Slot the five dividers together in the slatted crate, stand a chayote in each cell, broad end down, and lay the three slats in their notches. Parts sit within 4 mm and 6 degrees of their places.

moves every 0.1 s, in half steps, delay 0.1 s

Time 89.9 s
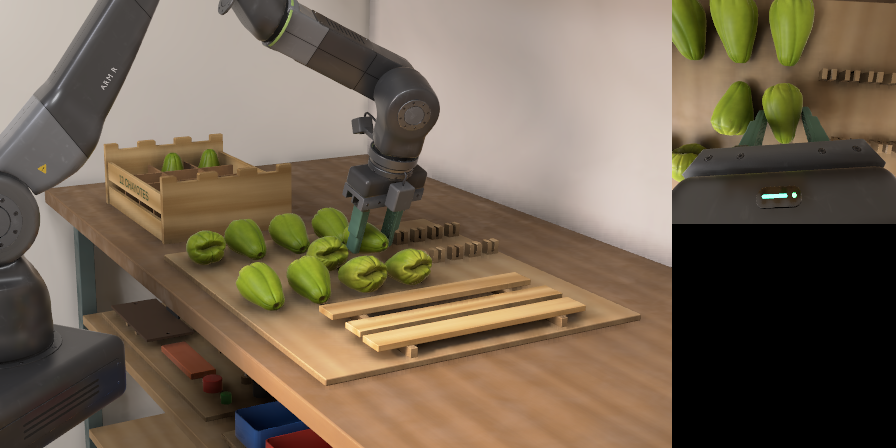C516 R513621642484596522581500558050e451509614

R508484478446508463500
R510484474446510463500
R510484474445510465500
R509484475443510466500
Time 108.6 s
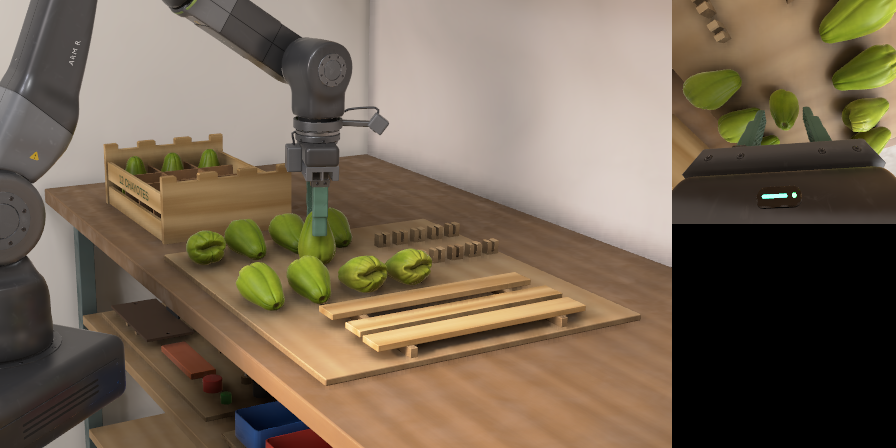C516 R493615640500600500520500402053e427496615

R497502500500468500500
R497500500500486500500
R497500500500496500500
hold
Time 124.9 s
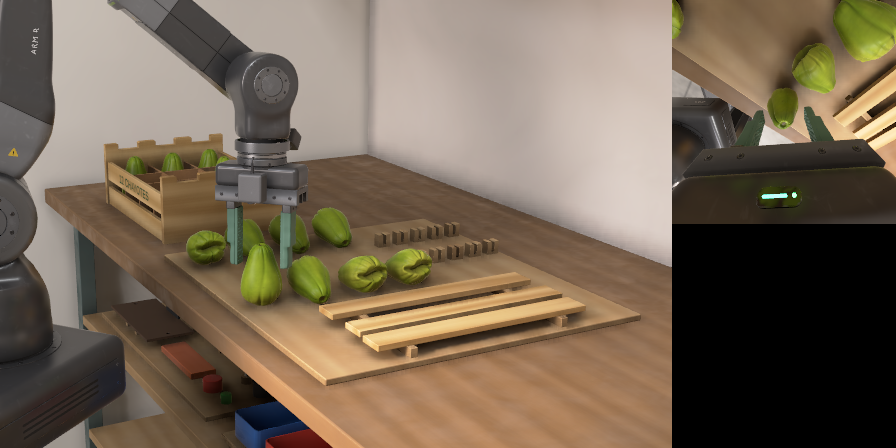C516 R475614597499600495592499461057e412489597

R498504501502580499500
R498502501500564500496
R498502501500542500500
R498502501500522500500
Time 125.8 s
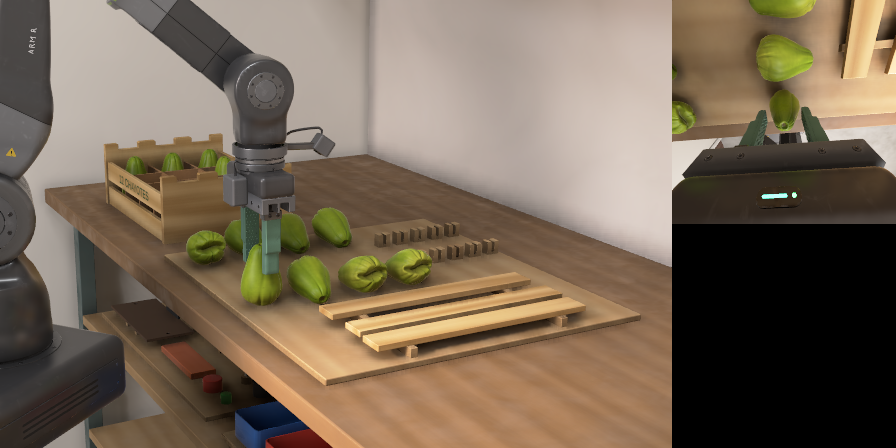C516 R475615597500600500546500411049e412489596

hold
R500500500500500500496
hold
R498500501500500500496
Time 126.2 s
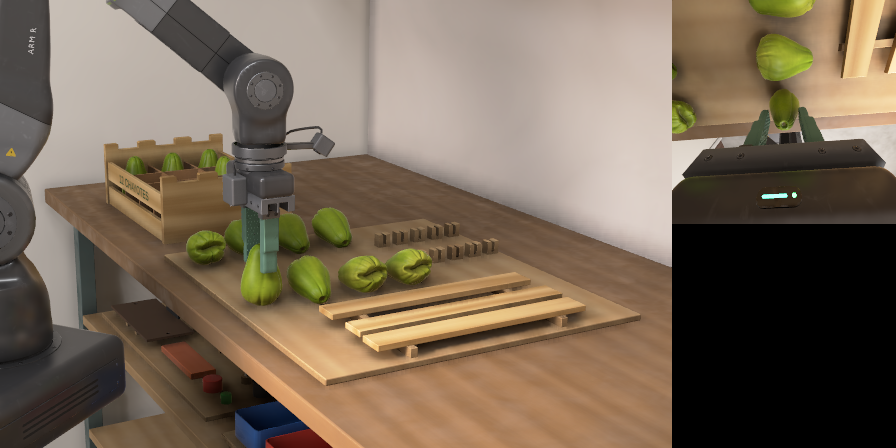C516 R475615597500600500546500411041e412489596

hold
R498500501500500500496
hold
R498500501500500500496
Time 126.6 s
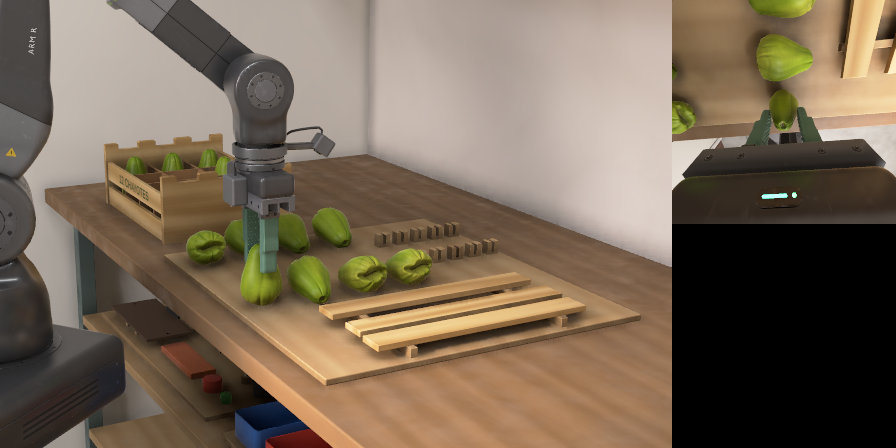C516 R475615597500600500546500411037e412489596

R498494501500500500505
R498468501
R498436501500498500500
R496402505500486500500
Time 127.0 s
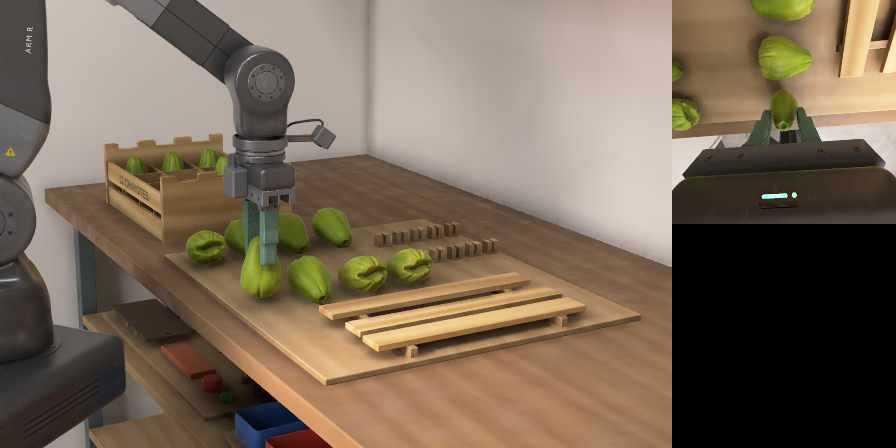C516 R475611598500600500546500411036e410488596

R492384519500472500500
R482396555500460500500
R473424589500452500500
R467460614500450500500
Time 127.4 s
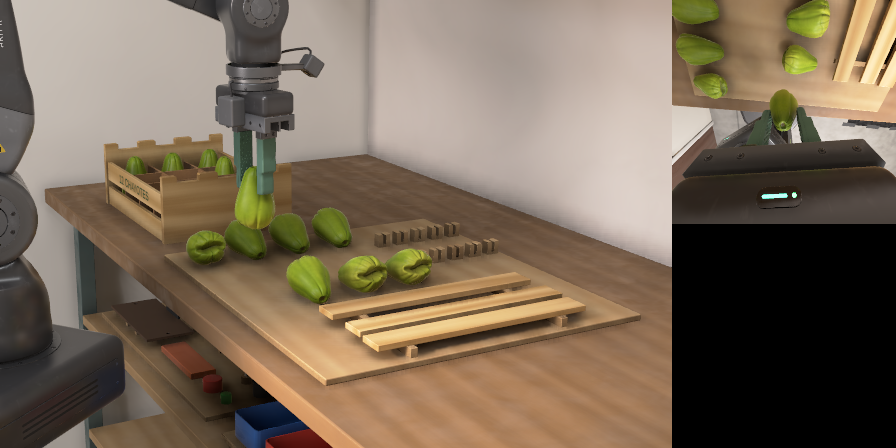C516 R472589605500600499565499424036e394486591

R463488628501454502500
R461500632501458502500
R461502632503460500500
R459502630503458500500
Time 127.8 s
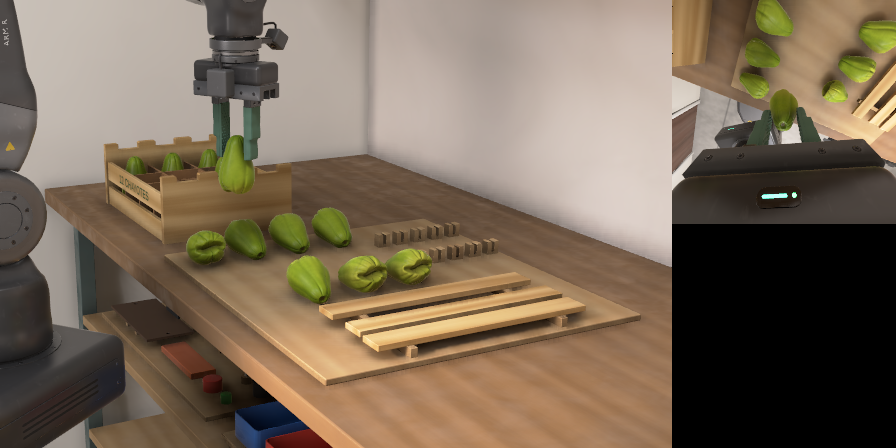C516 R465586632500600499586499449036e392486592

R461502632501458502500
R461502632501458502500
R462502631503458500500
R461502629503460500500
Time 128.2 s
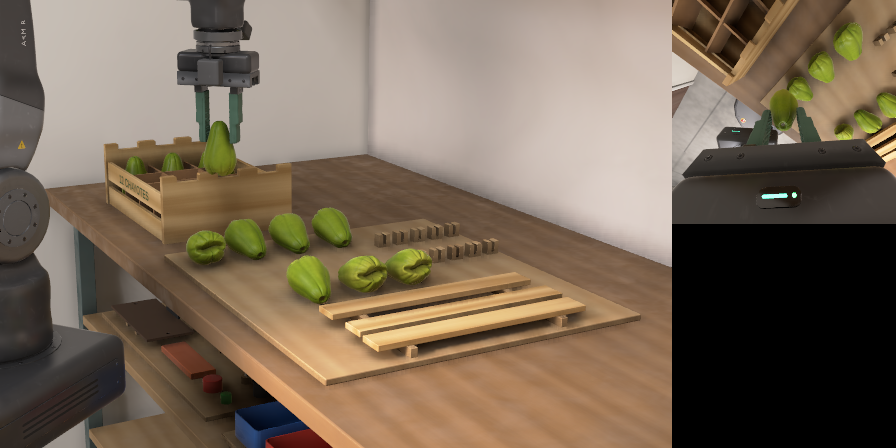C516 R457586660500600499598500478036e397487600

R459504630501460502500
R459504630500458500500
R459502630502458499500
R459502630503458500500
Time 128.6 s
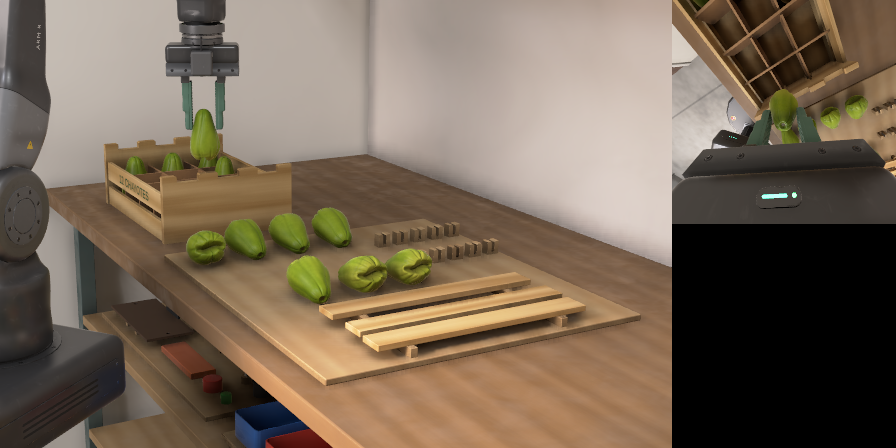C516 R448586688500600499600500508036e401490615

R461502629501460502500
R463502622501462502500
R466502613503464500500
R475502582503474500500
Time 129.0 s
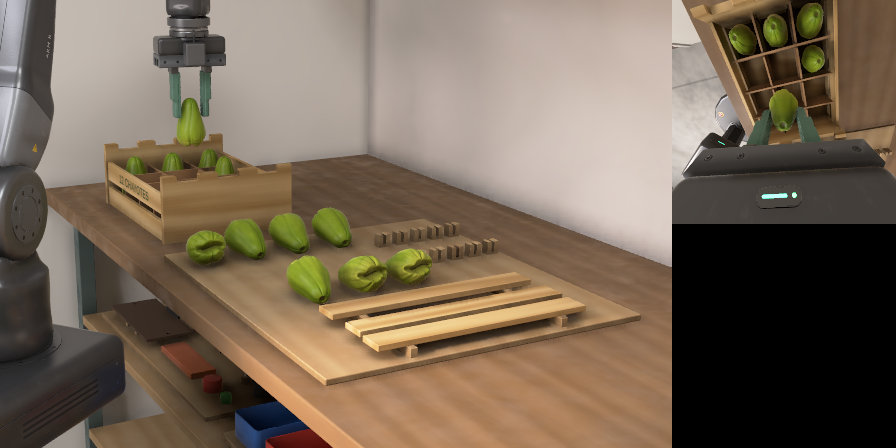C516 R440586714500600500593500537036e402496634

R485502549500484500500
R492500522500492500500
hold
hold
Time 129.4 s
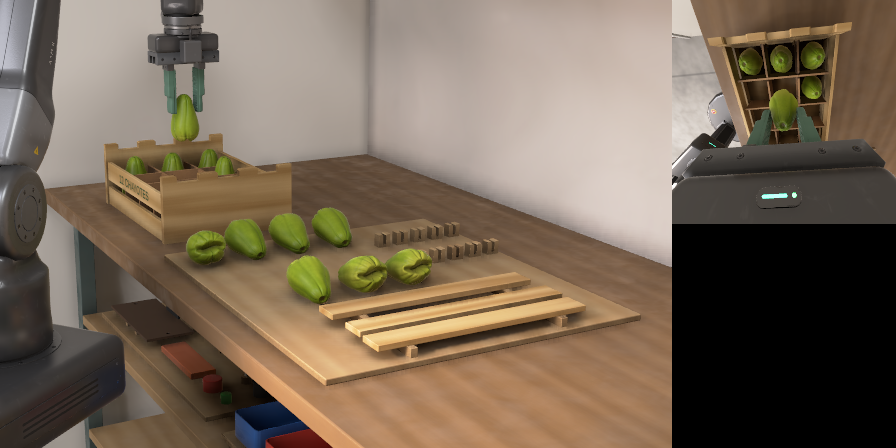C516 R437587724500600500589500546036e402501643

hold
hold
hold
R502498496
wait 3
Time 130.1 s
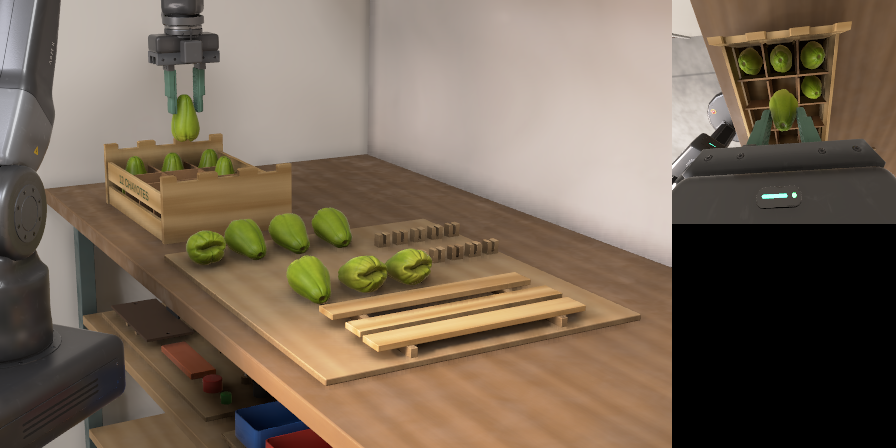C516 R438587724500600500589500546036e402501643

R499526496
R501552494
R502564496
R502562499
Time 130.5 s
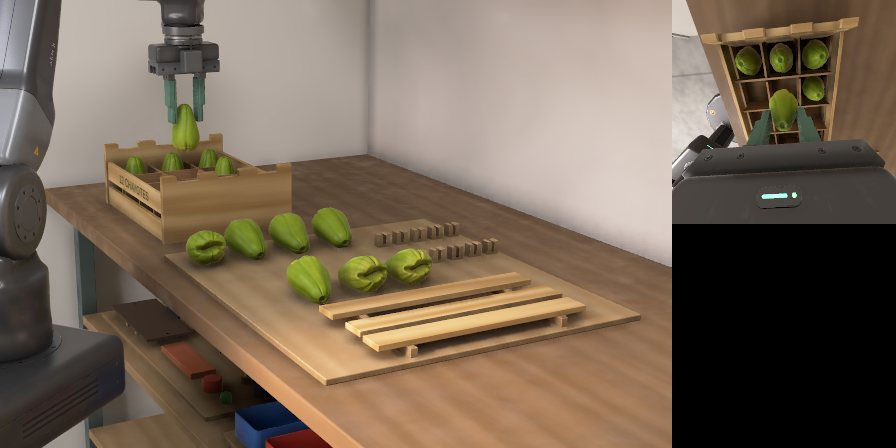C516 R438593723500600499589500546036e402502644

R500562497
R500562497
R500554497
R499546498
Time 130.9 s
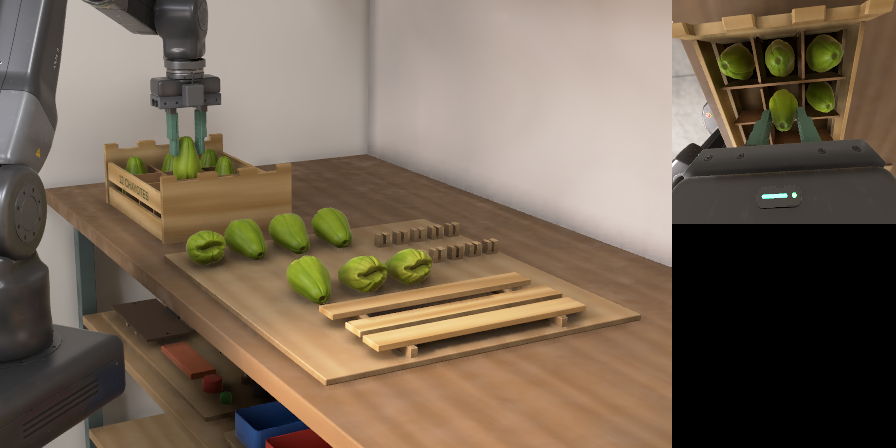C516 R438606723500600500589500546036e403505649

R499532498
R499524498503500500510
R500512497503500500508
R500502497500500500500
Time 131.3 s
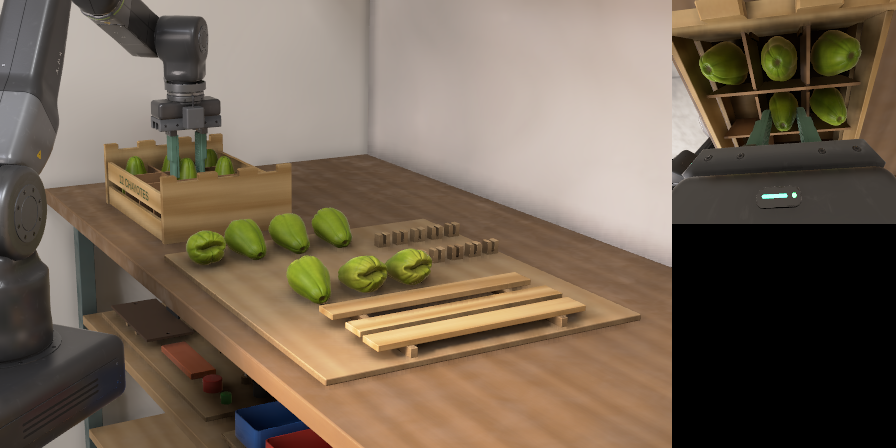C516 R438615723500600500589500546036e404507652

hold
hold
hold
hold
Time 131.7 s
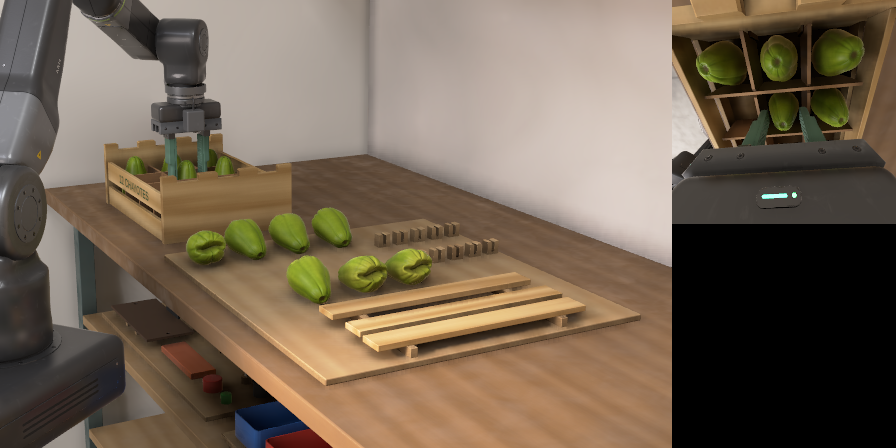C516 R438615723500600500589500546044e404507652

hold
R499468498
R498436501
R494414512500508500500
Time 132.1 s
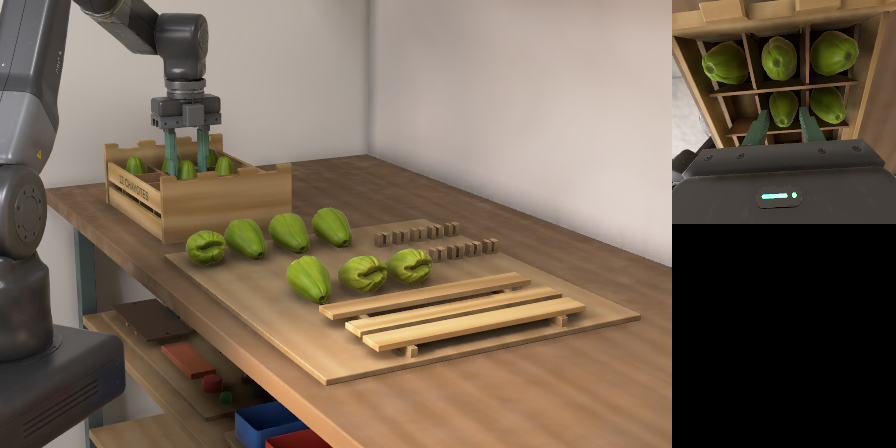C516 R438611724500600500589500546044e404506651

R488416524500516500508
R483446533500516500500
R481480535500512500500
R489498521500508500500
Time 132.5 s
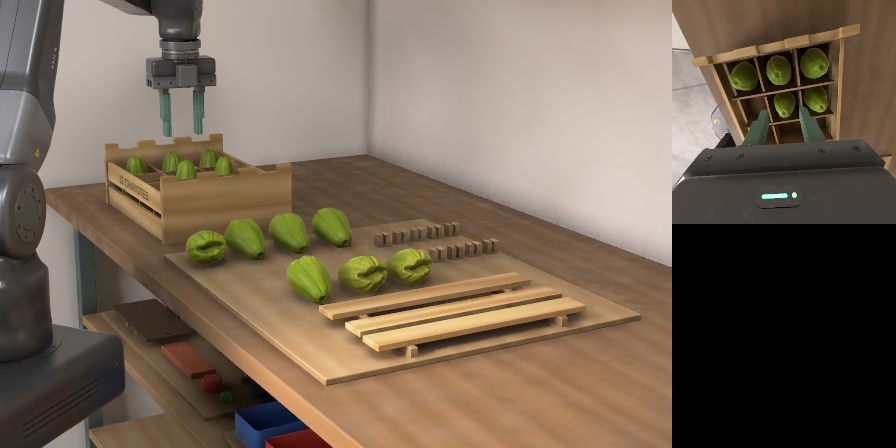C516 R435597729500600500593500538044e402504649

R498500507
hold
hold
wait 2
R511498471503500500511
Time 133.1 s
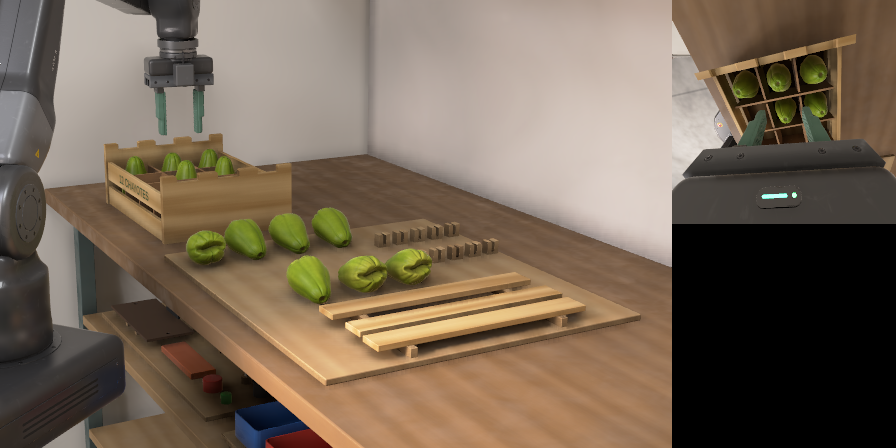C516 R434597731500600500594500535052e402506651

R525500440504500502500
R540498408507500502500
R548500392508498504500
R553498383508498504500
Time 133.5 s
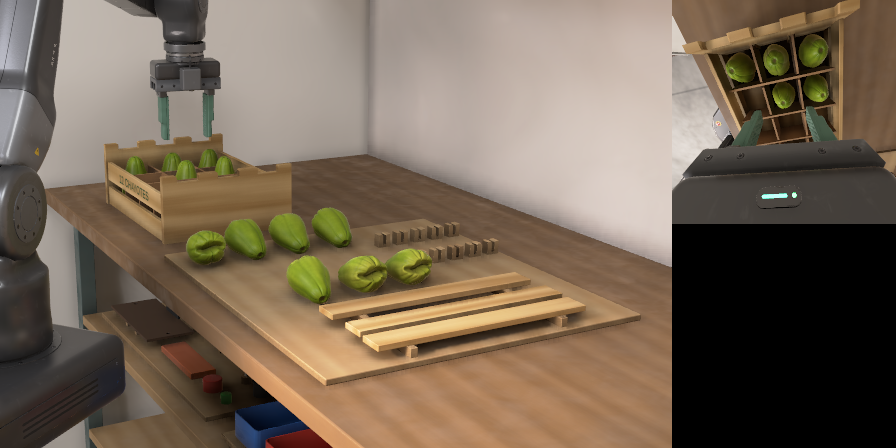C516 R439598720499600503594500535063e403501642

R554500380507500502500
R552500378507500502500
R551500380508500504500
R552500381508500504500
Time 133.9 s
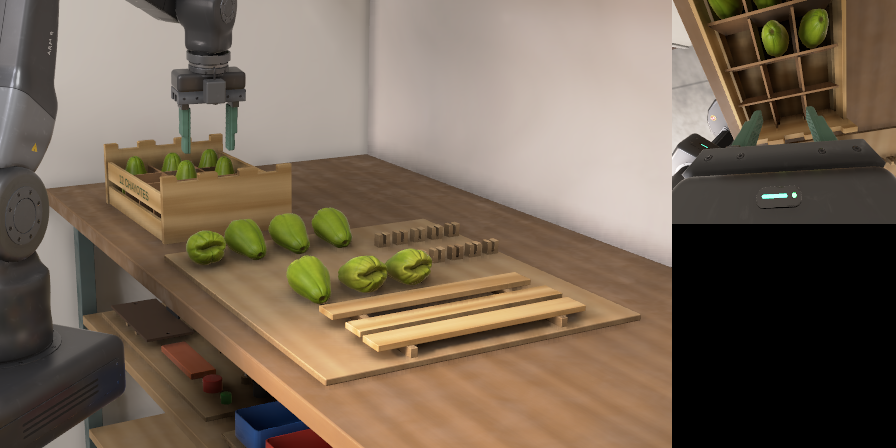C516 R451598695496599510593500536063e405493624

R552500381507500502500
R552500381507498502500
R554502380507498502500
R554502380507500502500
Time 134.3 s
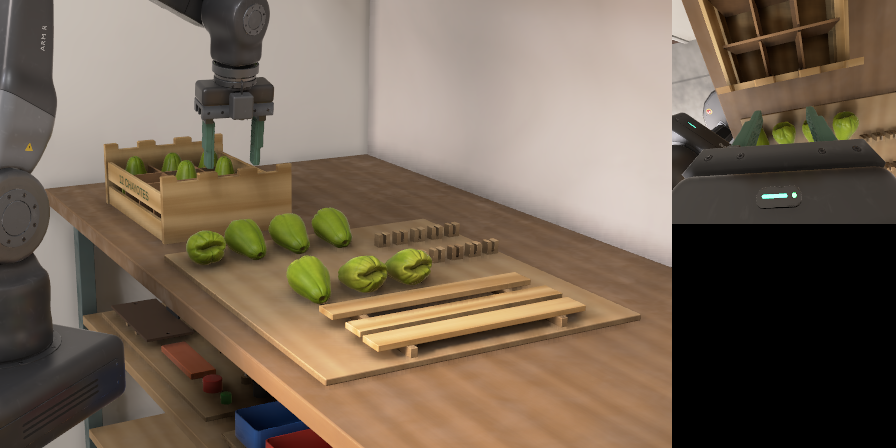C516 R462598669493598516593500537063e406489610

R552500381507500502500
R552500381507500502500
R554500380507500502500
R554500380508498504500
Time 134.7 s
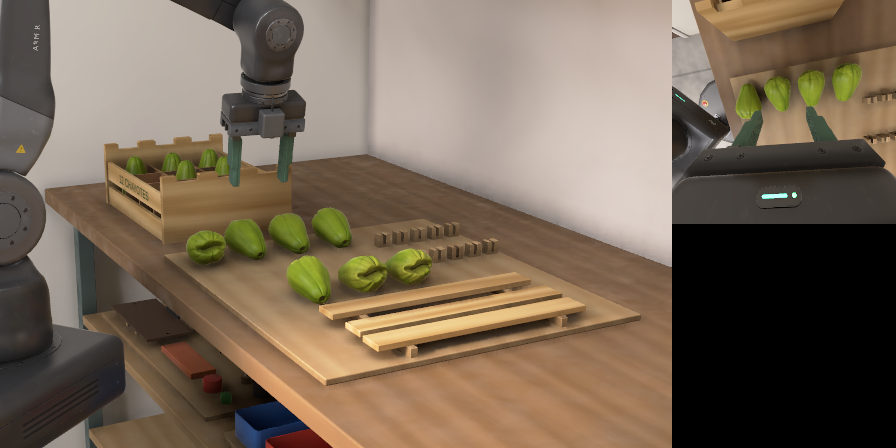C516 R474598643491597523593500537063e408488602

R553500383508498504500
R553502383507500502500
R553504383507500502500
R550514388505500504500
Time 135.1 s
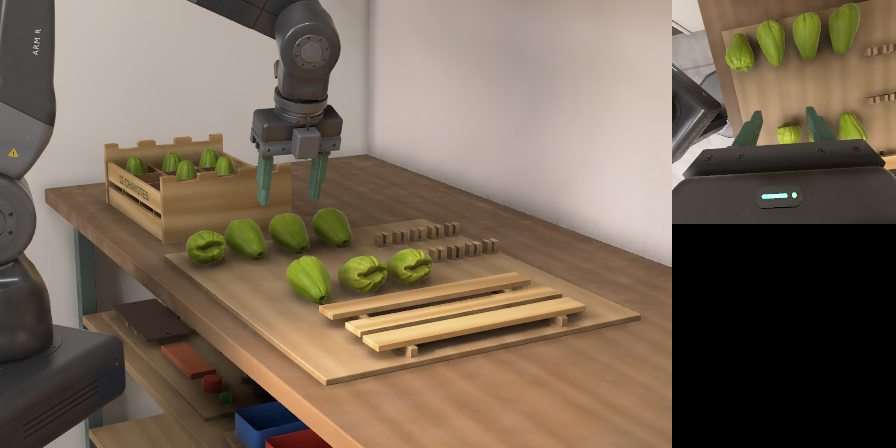C516 R485599618489595529593499537063e415489597

R545526402505498504500
R529536437505498504500
R514538469504500502500
R504524492
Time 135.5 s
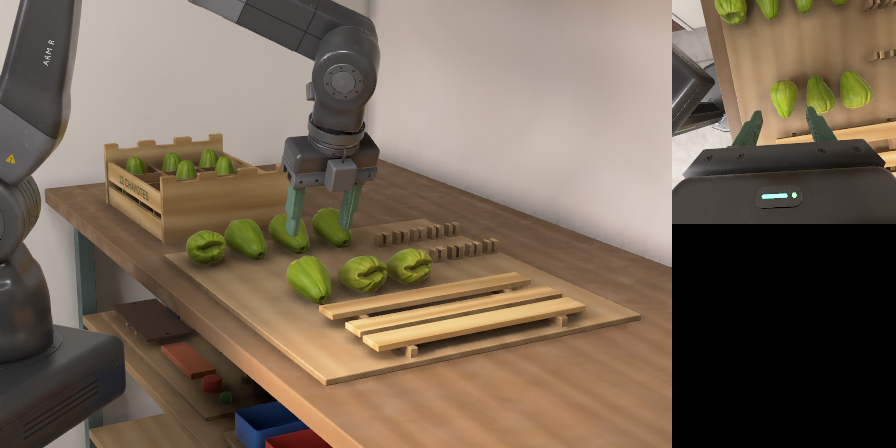C516 R494604597486593534593500538063e428493591

hold
hold
hold
hold
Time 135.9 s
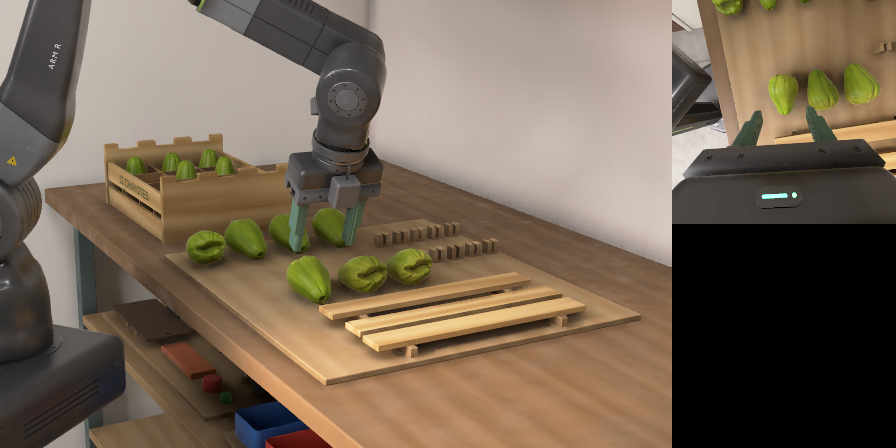C516 R495607596486593535593500538063e431494590

hold
R497500502
hold
R497498502
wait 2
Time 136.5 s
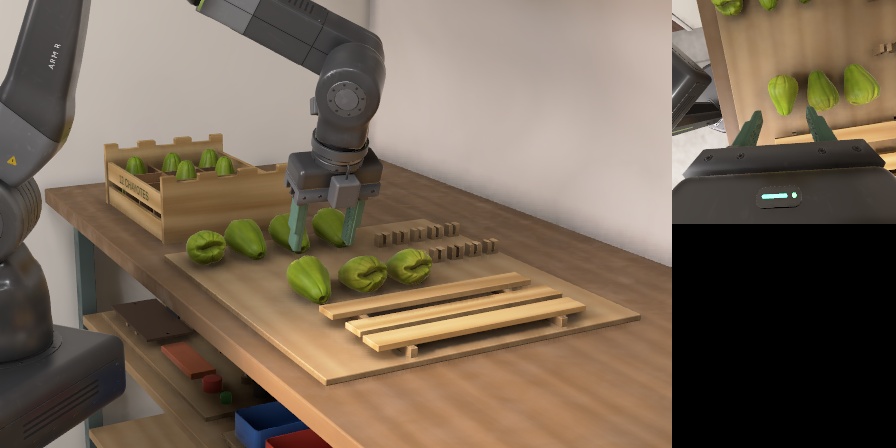C516 R495607597486593535593500538063e431494590

hold
R495520509508500504500
R492540516515500506500
R492552519519500508500
R490550520521502507500
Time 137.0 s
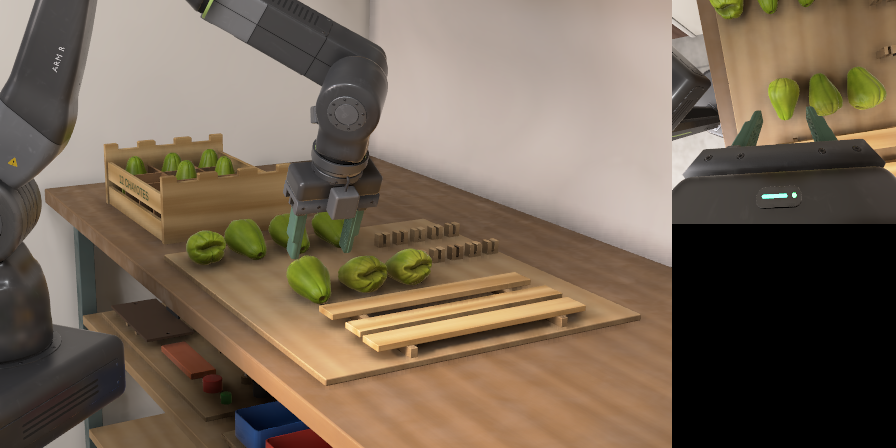C516 R494611598484590540593500538063e435496590

R490548520521502507500
R491544517518500506500
R493534513514500505500
R495520509510502503496
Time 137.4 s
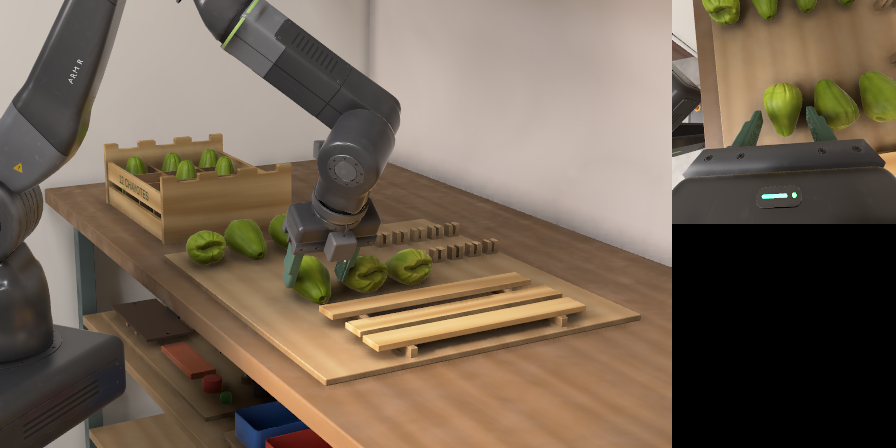C516 R492622603479582552593500537063e446502588

R496508505
hold
R498500501500500500496
hold
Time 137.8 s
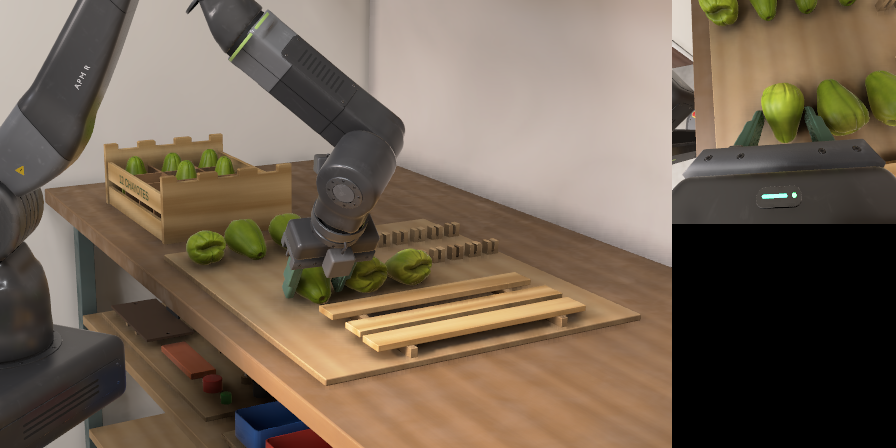C516 R492625604478580556593499536059e449504587

R500498500500500500496
hold
R497498500500500500496
hold
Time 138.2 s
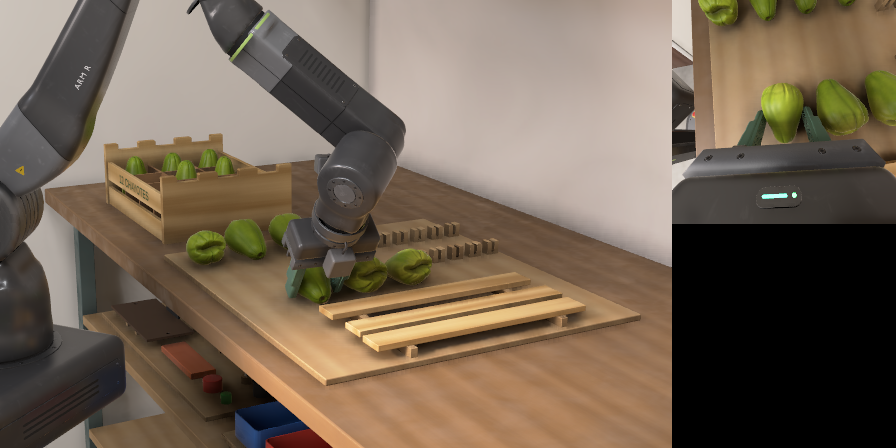C516 R492625604478580556593500536052e449504587

R498498501500500500496
R500498500500500500505
hold
hold
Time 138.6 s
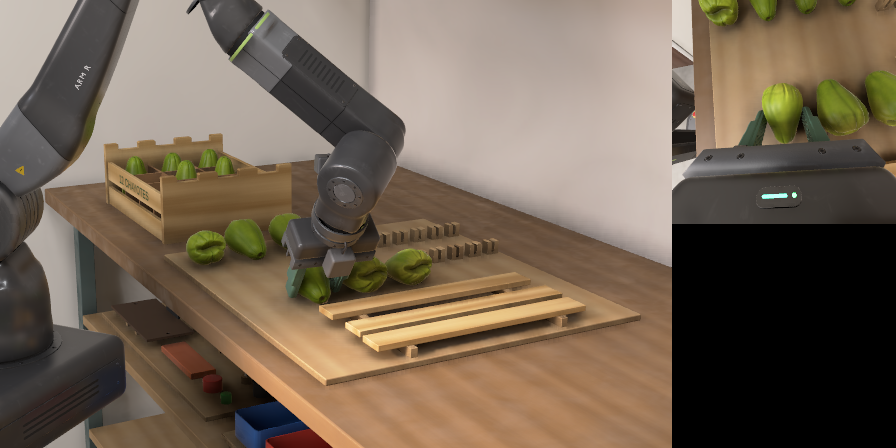C516 R492625604478580556593500536050e449504587

R497496500493500498500
R499492498485500494500
R499484498473498488500
R499480498461498485500
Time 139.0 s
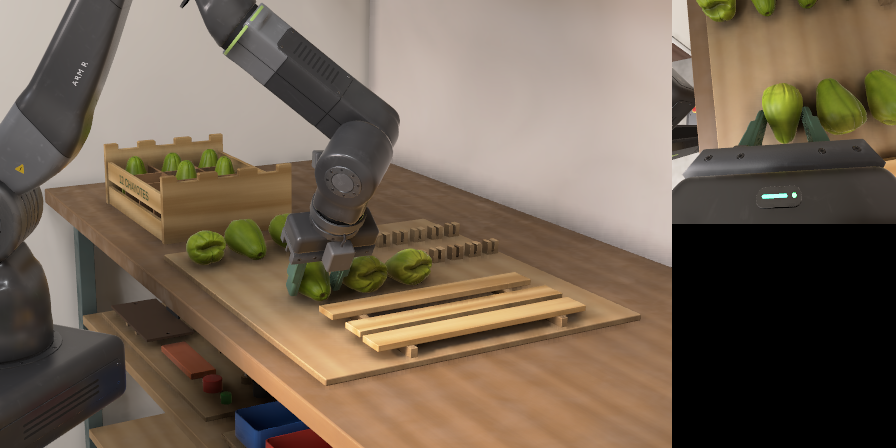C516 R492624603481584550593500537050e447502588

R499480496448498479500
R501484494442498477500
R501484494440496475500
R502484496440494475500
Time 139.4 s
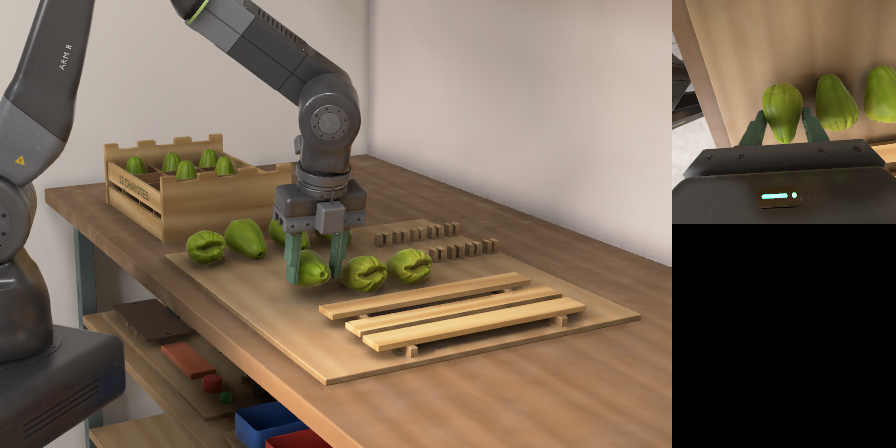C516 R492620602494599514592500538050e433496597

R500486497441494473500
R502486499441492473500
R500486500441492473500
R500486500442494471500
